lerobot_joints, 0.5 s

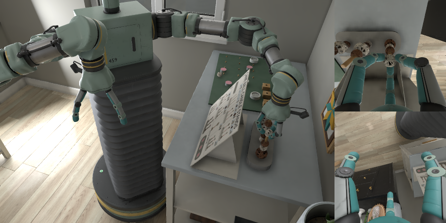R joints 105 37 -78 112 -119 133 120, 424 -157 371, 0 0 -100, 0 100 0, 142, tips 0 -82 147, 71 41 147, -71 41 147. L joints 97 48 -108 69 -110 95 -26, 578 410 175, 0 0 -100, 96 -28 0, 25, tips 0 21 146, 19 -11 146, -16 -9 146. Torso joints 396. Base. Camera 1036 -227 857, -69 32 -65, 42 91 0
{"right_j1.pos": 105.1, "right_j2.pos": 37.0, "right_j3.pos": -77.6, "right_j4.pos": 111.5, "right_j5.pos": -119.2, "right_j6.pos": 132.8, "right_j7.pos": 119.5, "right_grip.pos": 100, "right_thumb_x.pos": 0.0, "right_thumb_y.pos": -81.8, "right_thumb_z.pos": 146.7, "right_index_x.pos": 70.7, "right_index_y.pos": 40.8, "right_index_z.pos": 146.7, "right_middle_x.pos": -70.7, "right_middle_y.pos": 40.8, "right_middle_z.pos": 146.7, "left_j1.pos": 96.7, "left_j2.pos": 48.1, "left_j3.pos": -108.5, "left_j4.pos": 68.8, "left_j5.pos": -109.5, "left_j6.pos": 94.5, "left_j7.pos": -25.5, "left_grip.pos": 18, "left_thumb_x.pos": 0.0, "left_thumb_y.pos": 20.8, "left_thumb_z.pos": 146.0, "left_index_x.pos": 19.4, "left_index_y.pos": -11.3, "left_index_z.pos": 145.9, "left_middle_x.pos": -16.0, "left_middle_y.pos": -9.3, "left_middle_z.pos": 146.2, "t1.pos": 396.3, "forward.pos": 0.0, "left.pos": 0.0, "turn_left.pos": 0.0}

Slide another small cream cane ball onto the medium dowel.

{"right_j1.pos": 105.1, "right_j2.pos": 37.0, "right_j3.pos": -77.6, "right_j4.pos": 111.5, "right_j5.pos": -119.2, "right_j6.pos": 132.8, "right_j7.pos": 119.6, "right_grip.pos": 100, "right_thumb_x.pos": 0.0, "right_thumb_y.pos": -81.8, "right_thumb_z.pos": 146.7, "right_index_x.pos": 70.7, "right_index_y.pos": 40.8, "right_index_z.pos": 146.8, "right_middle_x.pos": -70.7, "right_middle_y.pos": 40.8, "right_middle_z.pos": 146.8, "left_j1.pos": 92.9, "left_j2.pos": 48.0, "left_j3.pos": -107.7, "left_j4.pos": 68.4, "left_j5.pos": -109.5, "left_j6.pos": 90.8, "left_j7.pos": -23.8, "left_grip.pos": 7, "left_thumb_x.pos": 0.0, "left_thumb_y.pos": 10.9, "left_thumb_z.pos": 141.8, "left_index_x.pos": 6.5, "left_index_y.pos": -3.9, "left_index_z.pos": 139.7, "left_middle_x.pos": -4.7, "left_middle_y.pos": -2.2, "left_middle_z.pos": 140.9, "t1.pos": 396.3, "forward.pos": 0.0, "left.pos": -0.1, "turn_left.pos": 0.0}
